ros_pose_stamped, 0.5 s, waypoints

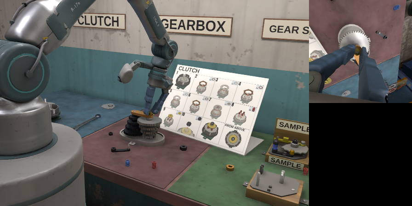R 565 107 124, -22 10 -97, -88 40 25, 15. Base. Camera -215 -680 497, 69 66 -29, 70 -71 2
pose: {position: {x: 0.5647, y: 0.1073, z: 0.1242}, orientation: {x: 0.539, y: -0.833, z: -0.105, w: 0.066}}
gripper: {position: 0.0145}
base: {forward: 0.0000, left: 0.0000, turn_left: 0.000}

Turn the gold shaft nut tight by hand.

pose: {position: {x: 0.5713, y: 0.1119, z: 0.1220}, orientation: {x: 0.012, y: -0.992, z: -0.124, w: -0.002}}
gripper: {position: 0.0000}
base: {forward: 0.0002, left: 0.0005, turn_left: 0.000}
